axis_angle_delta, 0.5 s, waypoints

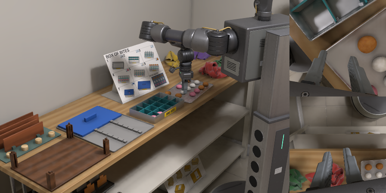R 381 -279 317, 1 0 -100, -62 78 0, 20. L 389 225 75, 0 0 -100, 94 -33 0, 37. Camera -1438 1388 991, 82 -41 -41, -45 -89 -1

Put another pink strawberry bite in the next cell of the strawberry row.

right position: 0.0 0.0 0.0; rotation: 0.99 -0.13 0.02 0.1
left position: 4.0 -8.2 -1.7; rotation: -0.08 -0.63 -0.77 0.1
